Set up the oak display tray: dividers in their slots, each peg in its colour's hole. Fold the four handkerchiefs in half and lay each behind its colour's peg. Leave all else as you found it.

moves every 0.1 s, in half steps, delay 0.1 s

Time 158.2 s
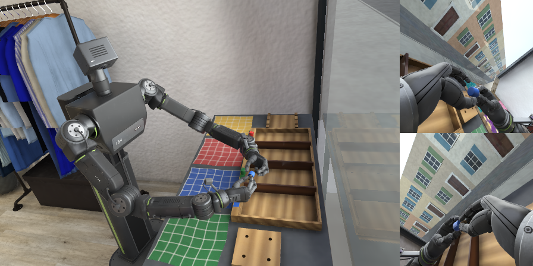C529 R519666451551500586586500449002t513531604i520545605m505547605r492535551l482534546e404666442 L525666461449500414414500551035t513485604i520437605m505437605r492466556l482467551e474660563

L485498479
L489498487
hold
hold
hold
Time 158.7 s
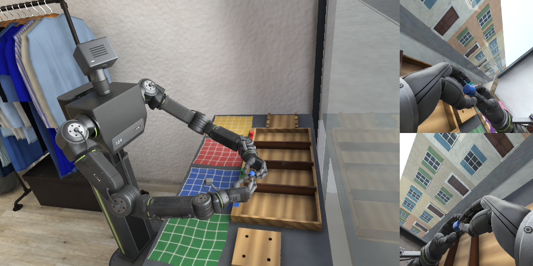C529 R519666451551500586586500449002t513531604i520545605m505547605r492535551l482534546e404666442 L523666458449500414414500551035t513485604i520437605m505437605r492466556l482467551e474660561

hold
hold
L496498499
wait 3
Lt500498500i500503500m500502500
Lt500492500i500505500m500504500
Lt500496500i500505500m500504500
Lt500496500i500505500m500504500
Rt499504499i499499500 Lt500497500i500505500m500504500
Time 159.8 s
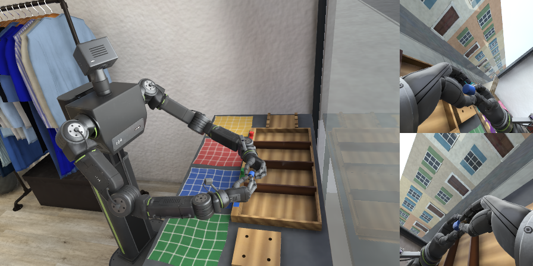C529 R519666451551500586586500449002t513531604i520545605m505547605r492535551l482534546e404666442 L523666458449500414414500551025t513479604i520442605m505441605r492466556l482467551e474660561

Lm500504500
Lt500497500m500503500
Lt500497499i500502499r500500499l500500499
Lt500494498i500504499m500502499r500500497l501500498
hold
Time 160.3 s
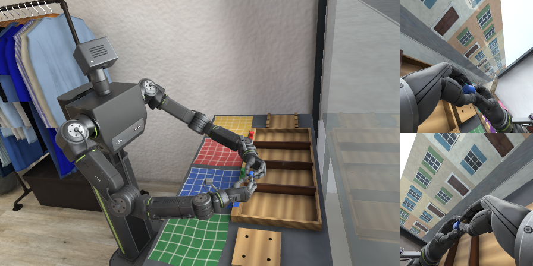C529 R519666451551500586586500449002t512531604i520546605m505547605r492535551l482534546e404666442 L523666458449500414414500551018t513476604i520447605m505445605r492466555l482467550e474660561

Lm500503499r500500497l501500498
Lt501495499l500500498
Lr500500498l500500498
Lr500500498l500500498
Li499504499m500503499r500500498
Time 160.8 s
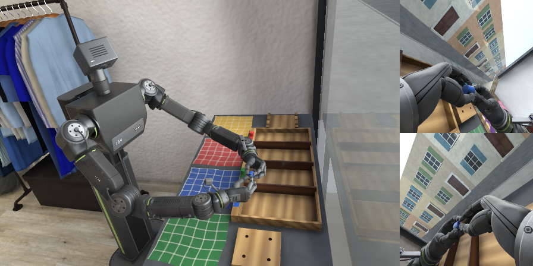C529 R519666451551500586586500449002t512531604i520546605m505547605r492535551l482534546e404666442 L523666458449500414414500551017t513475604i520447605m505445605r492466551l482467547e474660561

hold
Lr500499498l500499498
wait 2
Rt500502500i500499500m500499500
Rt500501500i500499500m500499500 Lr499499499l500499500
Rt500499500i500501500m500501500
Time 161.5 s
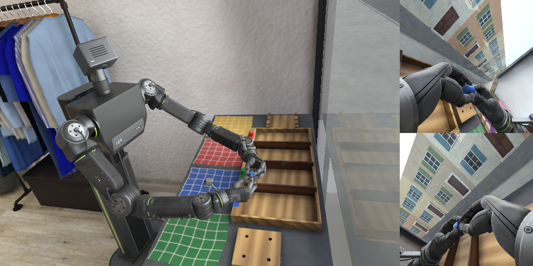C529 R519666451551500586586500449003t512531604i520546605m505547605r492535551l482534546e404666442 L523666458449500414414500551017t513476604i520448605m505445605r492466549l482466544e474660561

Rt500498500i500502500m500502500
Rt500498500i500503500m500503500 Lt500497500i500502500r500500501
Rt500497500i500504500m500503500
Rt500493500i500509500m500507500r500500502l500500501 Lm500502499l501501501
Rt500494500l500499502 Lt500495499r500500501
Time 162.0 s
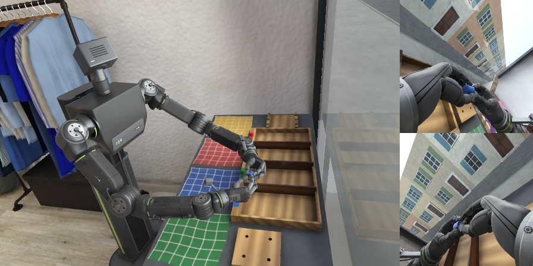C529 R519666451551500586586500449010t512528604i520549605m505551605r492535551l482534546e404666442 L523666458449500414414500551017t513476604i520448605m505446605r491465549l482465544e474660561

Rm500505500l500499502
Rr500500502l500499502
hold
Lt501496499r500500501l500500501
Rr500499501l501500501
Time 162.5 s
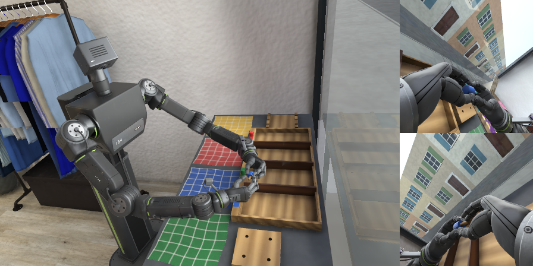C529 R519666451551500586586500449021t512523604i520556605m505557605r492534554l482533549e404666442 L523666458449500414414500551017t513476604i520448605m505446605r491465550l482466545e474660561

hold
Li499503499
hold
R493498493t500499500i500501500 Lt500495499m500503500
R486498482
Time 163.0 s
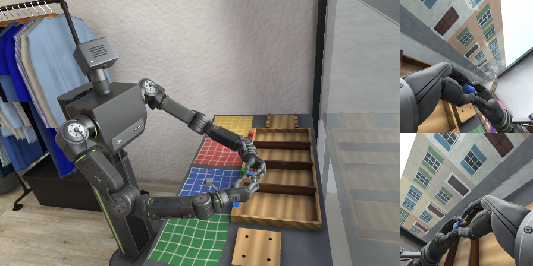C529 R519666451551500586586500449022t512522604i520557605m505557605r492534555l483533550e404666442 L523666458449500414414500551017t513476604i520448605m505446605r491465551l482466546e474660561

R478498469i500501500m500501500
R472498457 Lm500502499
R466498448t501498500i500501500m500502500 Lt501496499i500502499
R462498440i500501500
R458498438i500502500m500502500
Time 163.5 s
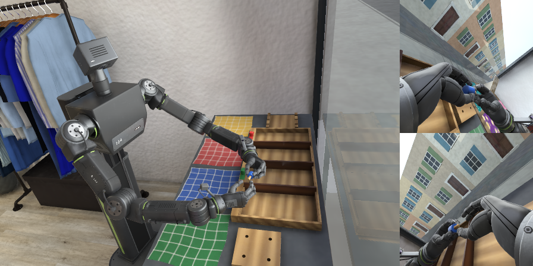C529 R514666443551500586586500449025t513520604i520558605m505558605r492534555l483533550e400666438 L523666458449500414414500551017t513476604i520448605m505446605r491465551l482466546e474660561

R458498435t500499500e475494467 Lt500495499
R460496436t500499500
R462498440i500501500
R465498445t500499500i500501500m500501500
R469498451t500499500
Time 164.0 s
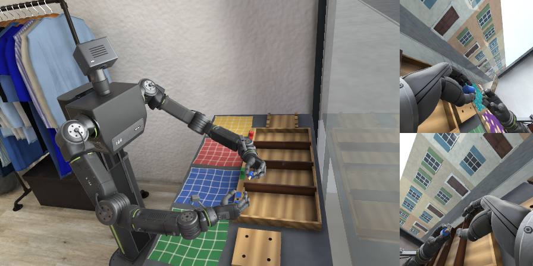C529 R507666430551500586586500449028t513519604i520560606m505560605r492534555l483533550e395666432 L523666458449500414414500551016t513476604i520448605m505446605r491465551l482466546e474660561

R474498464
R484498478
hold
hold
hold
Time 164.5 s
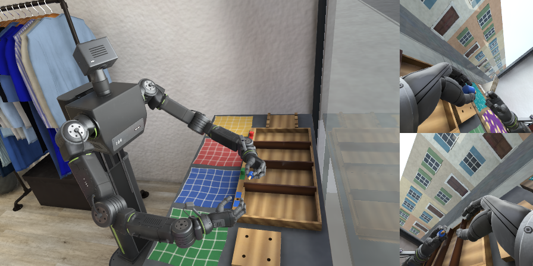C529 R504666425551500586586500449029t513518604i520560606m505561605r492534555l483533550e393665430 L523666458449500414414500551016t513476604i520448605m505446605r491465551l482466546e474660561

hold
hold
hold
R498498503
hold
hold
R498498503
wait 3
L497496500505502496500
L496496502509504491500
L496496502514506488500
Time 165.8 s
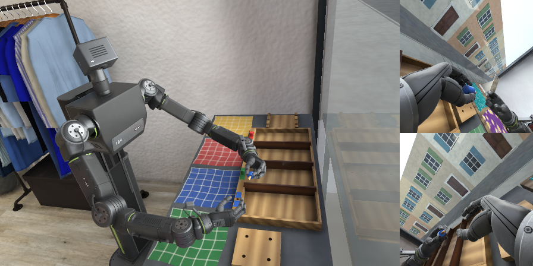C529 R504666426551500586586500449029t513518604i520560606m505561605r492534555l483533550e393665430 L523666458448503414414501552016t513476604i520448605m505446605r491465551l482466546e475660562

L494496501516506484500
L494496501518508481500e526468512
L493496503520508480500
L493496503522508479500
L492498504524508478500
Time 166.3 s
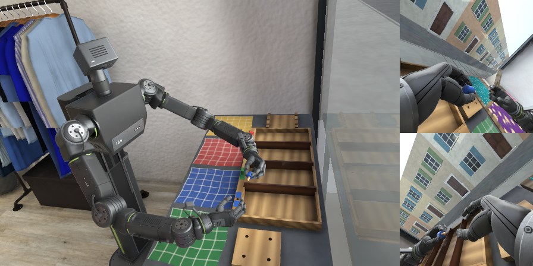C529 R504666426551500586586500449029t513518604i520560606m505561605r492534555l483533550e393666430 L522667458446520418417504556016t513476604i520448605m505446605r491465551l482466546e479654565

L489498502526510477500
L489500502528510475500
L489500502529510474500
L489502502528510471500
L486502502528512471500
